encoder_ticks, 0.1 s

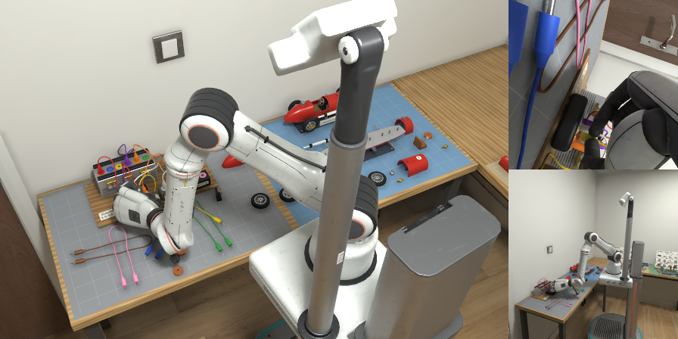R joints -47 49 120 65 -78 -62, 607 292 62, 80 -49 -35, 53 85 1, 0, tips 25 53 155, 26 77 157, 9 64 89, -14 61 80, -31 59 72. Torso joints 579. Base. Camera -463 567 1269, 58 -36 -73, -54 -84 -1
1512,2606,3415,2784,1160,1343,0,25,53,155,26,77,157,9,64,89,-14,61,80,-31,59,72,579,0,0,2048

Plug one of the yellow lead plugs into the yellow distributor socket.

1513,2622,3413,2783,1135,1377,0,29,77,141,31,54,142,9,64,89,-14,61,79,-31,59,72,579,0,0,2048
